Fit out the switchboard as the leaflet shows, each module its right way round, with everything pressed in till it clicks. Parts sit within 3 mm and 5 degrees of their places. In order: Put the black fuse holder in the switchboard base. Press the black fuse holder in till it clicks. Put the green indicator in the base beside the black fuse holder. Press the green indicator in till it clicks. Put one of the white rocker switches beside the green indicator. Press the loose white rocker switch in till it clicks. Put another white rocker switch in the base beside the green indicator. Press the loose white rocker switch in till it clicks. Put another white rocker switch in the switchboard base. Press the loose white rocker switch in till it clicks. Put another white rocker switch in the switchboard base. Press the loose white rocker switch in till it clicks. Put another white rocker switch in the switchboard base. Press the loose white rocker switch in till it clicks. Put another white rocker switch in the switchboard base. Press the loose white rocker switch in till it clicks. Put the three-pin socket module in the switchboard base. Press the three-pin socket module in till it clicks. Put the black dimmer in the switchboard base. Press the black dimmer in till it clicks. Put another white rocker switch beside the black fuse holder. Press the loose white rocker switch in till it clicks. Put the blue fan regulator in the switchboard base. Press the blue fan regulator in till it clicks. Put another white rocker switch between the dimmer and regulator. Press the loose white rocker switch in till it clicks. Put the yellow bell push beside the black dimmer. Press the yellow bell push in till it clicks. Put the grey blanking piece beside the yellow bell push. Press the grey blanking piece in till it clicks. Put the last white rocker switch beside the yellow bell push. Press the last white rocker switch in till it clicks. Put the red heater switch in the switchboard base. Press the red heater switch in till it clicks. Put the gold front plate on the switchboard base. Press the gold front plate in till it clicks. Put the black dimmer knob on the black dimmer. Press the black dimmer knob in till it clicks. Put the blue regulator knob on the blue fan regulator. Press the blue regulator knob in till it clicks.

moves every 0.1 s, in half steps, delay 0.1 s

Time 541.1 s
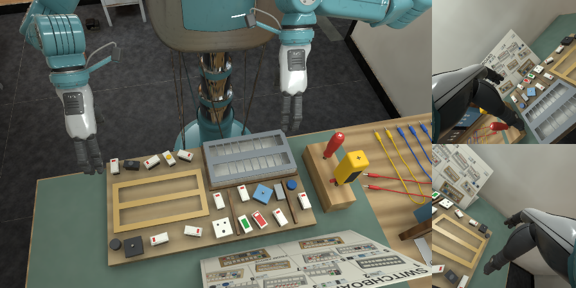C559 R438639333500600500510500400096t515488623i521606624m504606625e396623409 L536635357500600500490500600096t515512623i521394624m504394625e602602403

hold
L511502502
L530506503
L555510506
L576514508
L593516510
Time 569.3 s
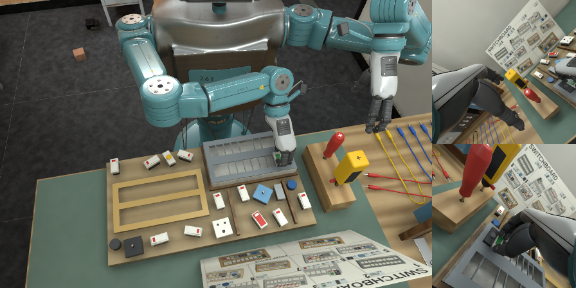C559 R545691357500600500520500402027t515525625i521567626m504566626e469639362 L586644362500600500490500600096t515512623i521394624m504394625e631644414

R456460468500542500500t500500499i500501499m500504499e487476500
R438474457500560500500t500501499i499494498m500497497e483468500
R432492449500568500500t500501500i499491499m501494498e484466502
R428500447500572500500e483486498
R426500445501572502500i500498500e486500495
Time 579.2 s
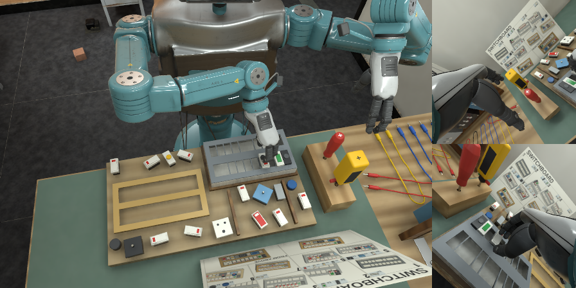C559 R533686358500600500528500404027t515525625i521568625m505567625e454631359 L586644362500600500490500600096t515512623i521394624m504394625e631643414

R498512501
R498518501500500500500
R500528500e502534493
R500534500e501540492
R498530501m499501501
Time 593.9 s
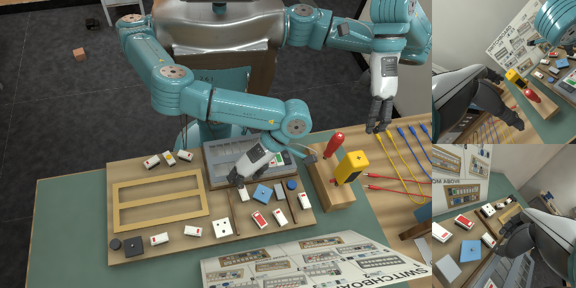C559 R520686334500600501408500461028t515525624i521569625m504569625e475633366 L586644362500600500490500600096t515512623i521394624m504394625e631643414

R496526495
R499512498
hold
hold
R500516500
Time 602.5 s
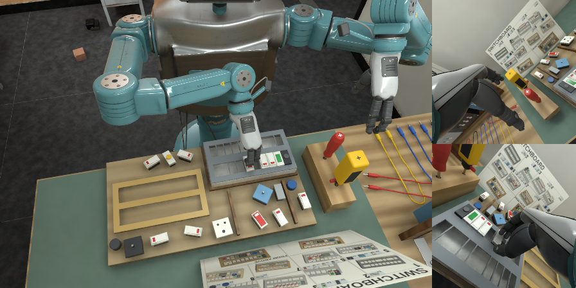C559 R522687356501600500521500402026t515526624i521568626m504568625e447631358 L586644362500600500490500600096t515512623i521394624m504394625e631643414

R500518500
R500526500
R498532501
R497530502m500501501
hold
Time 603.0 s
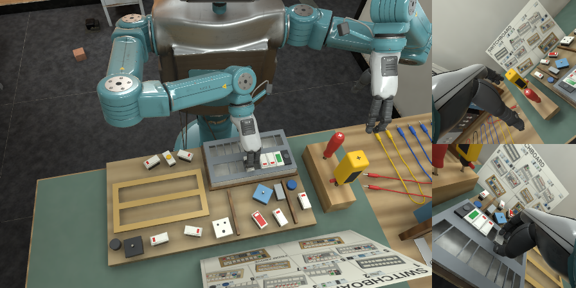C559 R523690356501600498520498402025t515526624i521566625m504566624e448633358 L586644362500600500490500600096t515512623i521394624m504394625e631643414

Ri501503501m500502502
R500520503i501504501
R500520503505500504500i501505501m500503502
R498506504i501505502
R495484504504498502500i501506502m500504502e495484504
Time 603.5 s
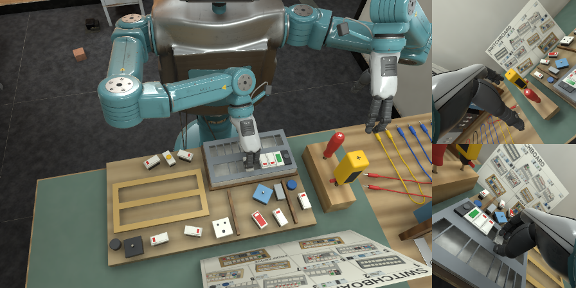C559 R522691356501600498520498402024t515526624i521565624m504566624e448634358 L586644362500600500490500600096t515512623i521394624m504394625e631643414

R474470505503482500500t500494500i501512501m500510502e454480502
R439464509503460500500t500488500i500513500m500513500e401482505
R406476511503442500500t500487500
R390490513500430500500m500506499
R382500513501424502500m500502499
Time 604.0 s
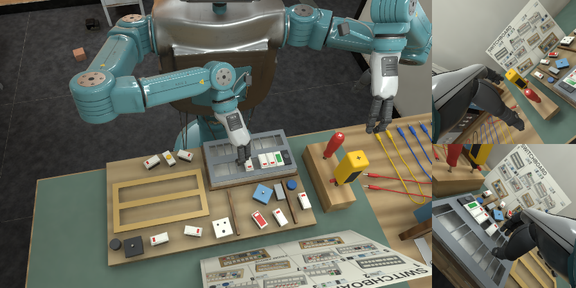C559 R511685358500600500543500410048t515517625i522580626m504579626e430631359 L586644362500600500490500600096t515512623i521394624m504394625e631643414

R382504516501424502500
R388506514500428500500
R400510513502434499500
R426520508502452499500e424526572
R460530503501472502500
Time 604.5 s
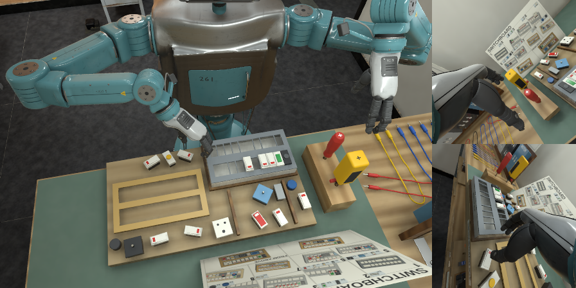C559 R482686362500600499589500454054t515513624i522581626m504581625e388641378 L586644362500600500490500600096t515512623i521394624m504394625e631643414

R486528501
hold
R498504501
hold
hold
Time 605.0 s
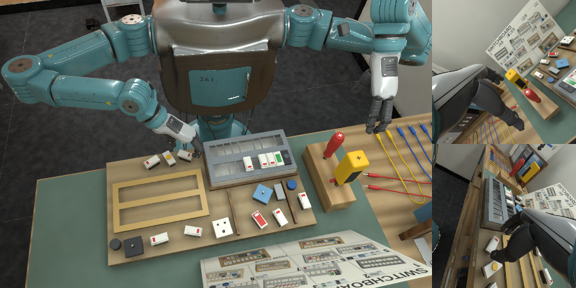C559 R477691362500600500594500465054t515513624i522581626m504581625e383644383 L586644362500600500490500600096t515512623i521394624m504394625e631644414

R500518500
R500534500
R500542500
R500536500t500504500i500497499m500497500
R500524500t500506500i500495499m500495500
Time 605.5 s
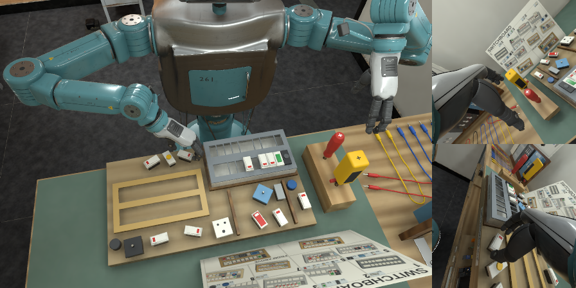C559 R477697362500600500594500465054t515513624i522581626m504581625e383647383 L586644362500600500490500600096t515512623i521394624m504394625e631644414

R500512500i500495500m500495500
Rt500505500i500495500m500495500
Rt500504500i500495500m500495500
Rt501500500i500499500m500499500
Rt502517496i499490498m500495498
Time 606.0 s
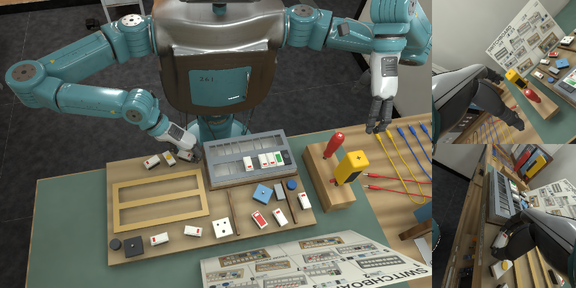C559 R477700362500600500594500465042t515518625i522575625m504575626e383648383 L586644362500600500490500600096t515512623i521394624m504394625e631644414

Rt503534490i499480495m500490497
R500488500t504542484i499473492m500486496
R500468500t503538486i499474492m500487496
R506440498500502500500t503537487m501485496
R515418496500506500500t503533489i499476493m501487496e514454489
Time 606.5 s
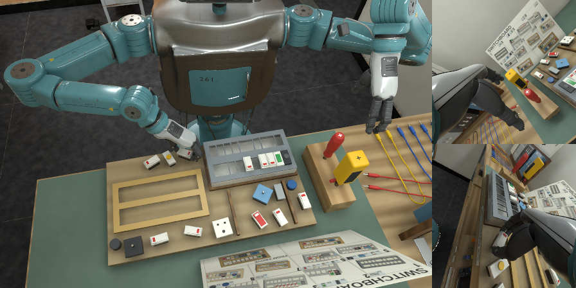C559 R477696362500600500594500465038t515521624i521575625m504575625e383647383 L586644362500600500490500600096t515512623i521394624m504394625e631644414

R542420493500522500500t502528491i500480495m501489497
R580444487500546500500t502523494i500484497m500491498
R610474480500562500500t501519496i499487498m500493499
R622490476499568498500t501516497i499489498m500494499
R625498476499570498500t501513497i499490498
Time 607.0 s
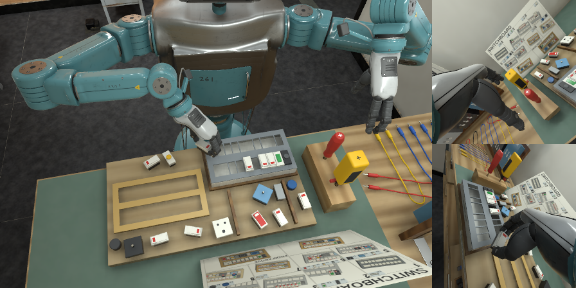C559 R495681359499600500576501435039t515520624i521574625m504575625e399634371 L586644361500600500490500600096t515512623i521394624m504394625e631643414

R625500476499570498500t501512498i500492499m500495499e682460453
R619504478499568498500t501514497i500491498e678468476
R608508481497562500500t501520496i500487498m500493498e661482494
R580518487497546500500t502523495i499485497m500492498
R546530491499526498500t502525493i499484496m500491497
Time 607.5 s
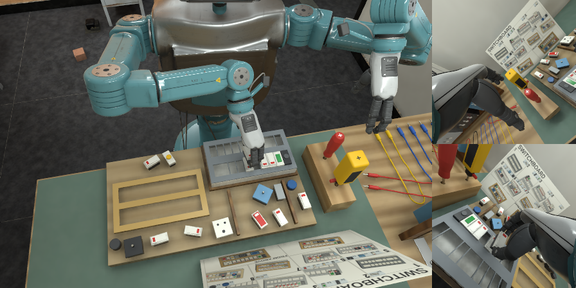C559 R525682353499600500528501404040t515520624i522574625m504575625e443626360 L586644362500600500490500600096t515512623i521394624m504394625e631643414

R518528494499512498500t502524494
R504518499t502523494i500485496
Ri500485497m500492498
hold
hold
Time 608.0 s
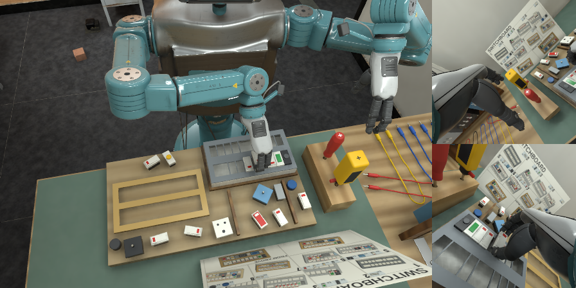C559 R529687353500600500519500402039t515520624i522574625m504574625e453628360 L586644362500600500490500600096t515512623i521394624m504394625e631644414

R500506500
R498512501t501522495i499486497
R500514503t501521495
R500514500i499487497m500493498
R500514500t501520495
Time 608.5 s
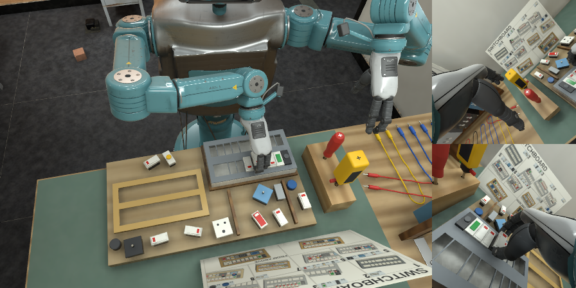C559 R529689353500600500520500402039t515520624i521574625m504574625e453629359 L586644362500600500490500600096t515512623i521394624m504394625e631644414

R500516500
R500516500
R500516500t502522495i500486497m501492498
R500512500t502524495i500485497
Rt502525494i500484497m501491498
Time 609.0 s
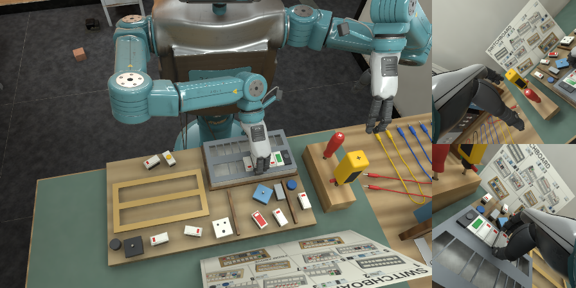C559 R529692353500600500520500402039t514520624i521574625m504574625e453631359 L586644362500600500490500600096t515512623i521394624m504394625e631644414

hold
hold
Rt501518496i499489497m500494498
Rt500506499i500496499m500498499
Rt500499500i500501500m500501500
Rt500499500i500501500m500501500
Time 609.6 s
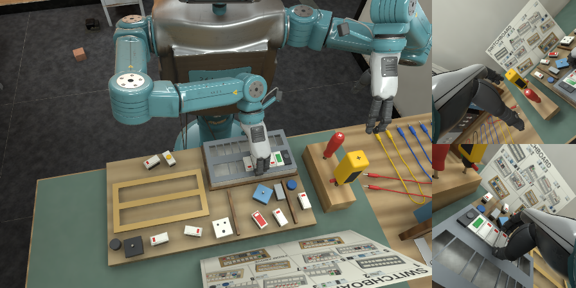C559 R529693353500600500520500402040t514519624i522574625m505575625e454632359 L586644362500600500490500600096t515512623i521394624m504394625e631644414

Rt500498500i500502500m500502500
Rt500498500i500502500m500502500
Rt500496500i500504500m500504500
Rt500497500i500503500m500502500
hold
Rt501500500
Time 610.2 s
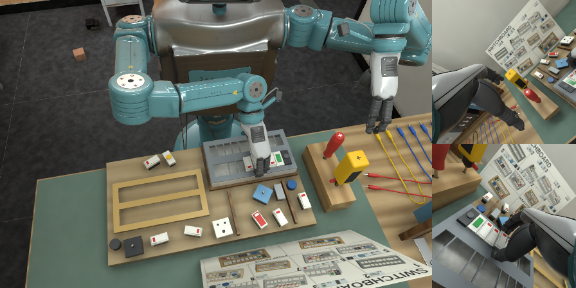C559 R529693353500600500520500402050t514514624i522579625m505579625e454632359 L586644362500600500490500600096t515512623i521394624m504394625e631644414

R500496500i499500500
R500480500
R500462500
R499466506e498476507
R496482515
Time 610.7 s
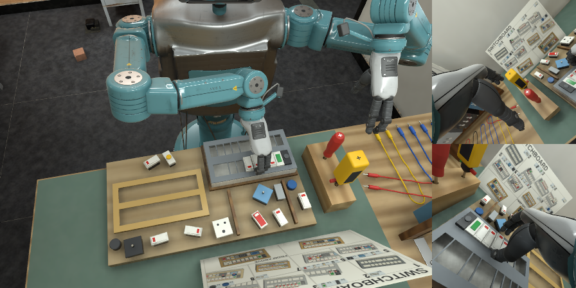C559 R529688353500600500520500402050t515514624i521579625m505579625e453630359 L586644362500600500490500600096t515512623i521394624m504394625e631644414

R494494529
R492500536
R494506529
R498512517
R500514507
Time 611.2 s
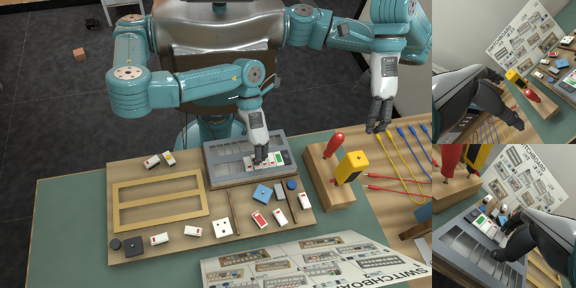C559 R527687360500600500520500402050t515514624i521579625m505579625e454628360 L586644362500600500490500600096t515512623i521394624m504394625e631643414

R500516503
R500524500
R500532500m499500500
R498530501
Rm499501501
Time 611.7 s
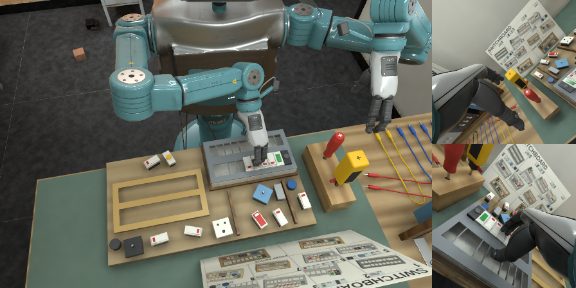C559 R528691360501600498519498402048t515514624i521578625m504578624e455630360 L586644362500600500490500600096t515512623i521394624m504394625e631643414

hold
hold
R499498498i501502501m500502502
R501478492t500498500i501504501m500505502e495484504
R514464459504494502500i501504500m500505501e487482502
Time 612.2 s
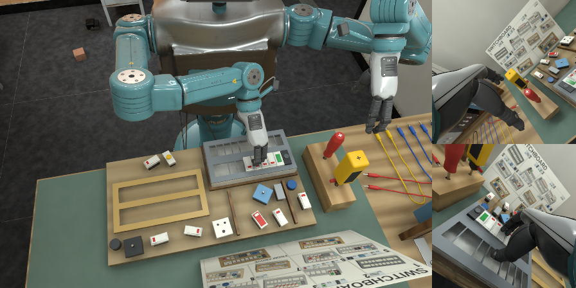C559 R527690360500600499520499402050t515514624i521579625m504579626e455630360 L586644362500600500490500600096t515512623i521394624m504394625e631643414

R526464428503488500500i500502500m500502499e487494500
R535480401502482499500m500500499e492510496
R540496387500480500500i500499500e501520494
R541502382500480500500e514528495
R539506383500480500500e525534496
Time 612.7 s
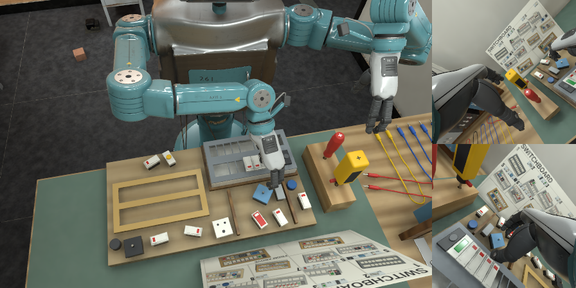C559 R535685338499600501532501405054t515513624i521582626m504582625e453630359 L586644362500600500490500600096t515512623i521394624m504394625e631643414

R538506391499480498500e529542498
R533514408496482498500e534550499
R521528439
R510534470497496500500
R504524492
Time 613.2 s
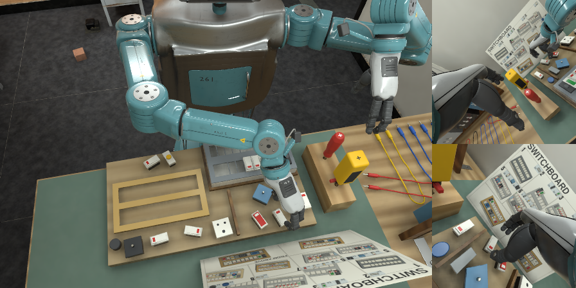C559 R543689315499600500544501410054t515513624i521581625m504582625e461640359 L586644361500600500490500600096t515512623i521394624m504394625e631643414

hold
hold
hold
R500518500
R501534502
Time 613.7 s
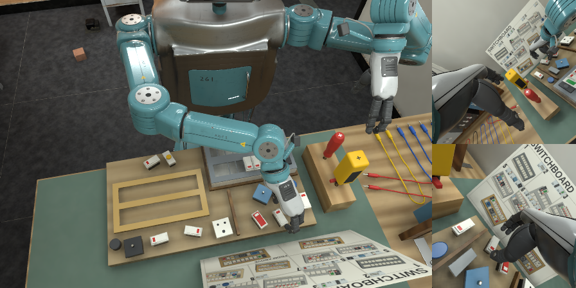C559 R543691315500600500545500411054t515513624i521581625m504582625e462642359 L586644362500600500490500600096t515512623i521394624m504394625e631643414

R501542502
R500536500t500503500i500497500m500497500e499536498
R500524500t500505500i500495500m500495500e499532498
R499514498i500495500m500495500
Rt500504500i500495500m500495500
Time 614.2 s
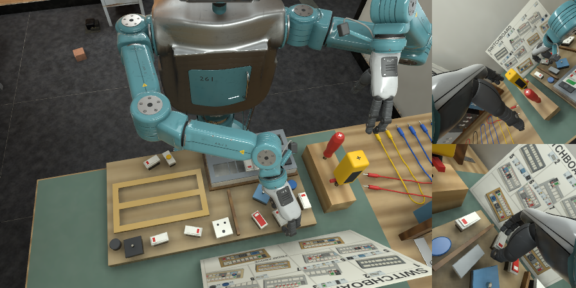C559 R543700315500600500545500411048t515516624i521578626m504579625e462649359 L586644362500600500490500600096t515512623i521394624m504394625e631643414

Rt500504500i500495500m500495500
Rt500504500m500495500
Rt501508499i500495499m500498499
Rt502526494i499484496m500493498
R500488500t504540486i499475492m500488496
R500466500
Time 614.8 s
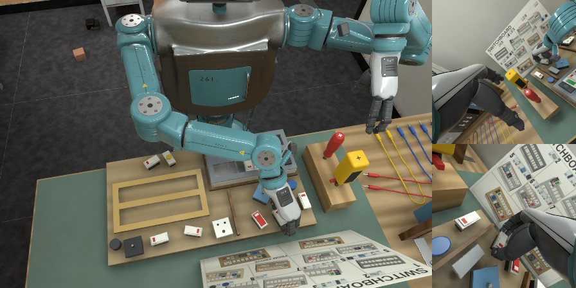C559 R543700315500600500545500411040t515519624i521574625m504574625e462649359 L586644362500600500490500600096t515512623i521394624m504394625e631643414

R500436503500494500500t503537487i499475492m501486496
R498412507502486499500t503533489i499477493m501487496
R490416513500470500500t502528492i499480495m501489497
R482448523500446500500t502523494i499484496m500491498e453482490
R476478531500428500500t501518496i500487497m500493498e439504489
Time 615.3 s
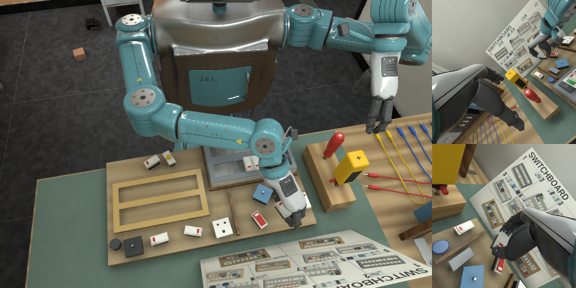C559 R542684316500600500554500416039t515520624i521573625m504574625e459642358 L586644362500600500490500600096t515512623i521394624m504394625e631643414

R474494532502422499500t501514497i500490498m500494499e449520488
R474500532503422500500t501512498i500491499m500495499e460528493
R475502534501422502500e472528496
R475502534500422500500t501517497i499489498m500494499e488526497
R475502534502422499500t502521495i499486497m500493498
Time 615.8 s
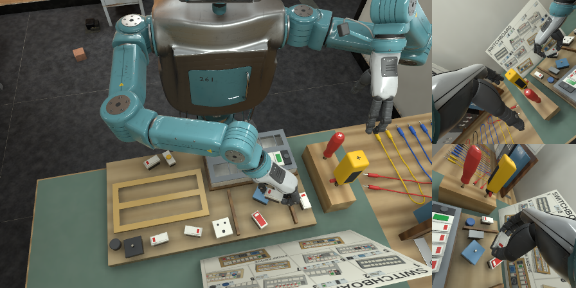C559 R536681324500600499595500468040t515518624i521573626m504574625e447646356 L586644362500600500490500600096t515512623i521394624m504394625e631644414

R475502534503422500500t502522495
R475502534501422502500
R476502535501422502500
R476502535501422502500
R475502534501422502500
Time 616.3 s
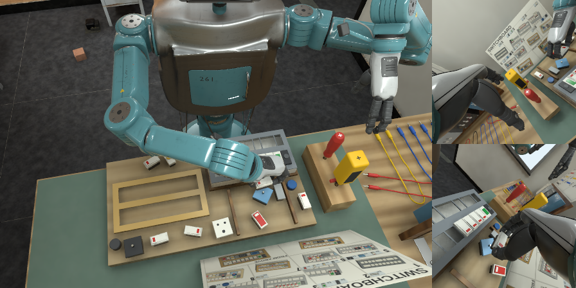C559 R529681333500600499593500537039t515519624i521573626m504574625e449651356 L586644362500600500490500600096t515512623i521394624m504394625e631643414

R475502534501420502500e543488508
R476502535501420502500e539472508
R476502535501422502500e534458509
R475502534501422502500e534452512
R474500532500422503500e532454516
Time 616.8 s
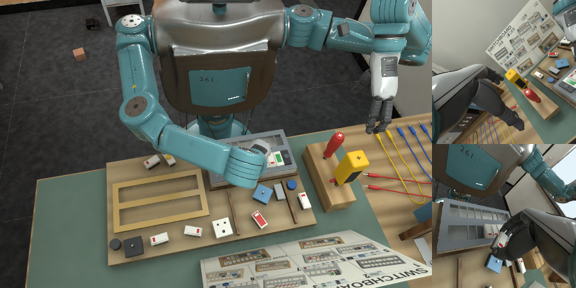C559 R523681342501600500547500588039t515519624i521573626m504574625e458646358 L586644362500600500490500600096t515512623i521394624m504394625e631644414

R476502531498426501500e528472511
R477506530501432502500e520490510
R482516523501448502500e514494505
R490528513501468502500e505498504
R495530506500486500500
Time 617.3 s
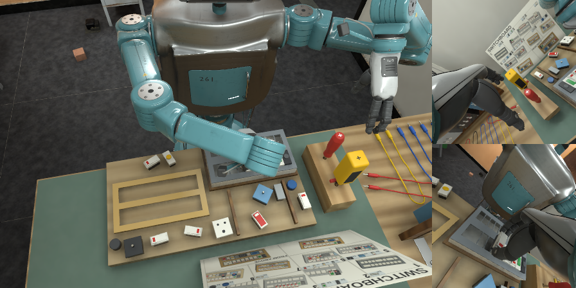C559 R517683350500600500487500599039t515519624i521573626m504574625e464640360 L586644362500600500490500600096t515512623i521394624m504394625e631644414

R500518503500496500500
R500504500
hold
hold
R500506500
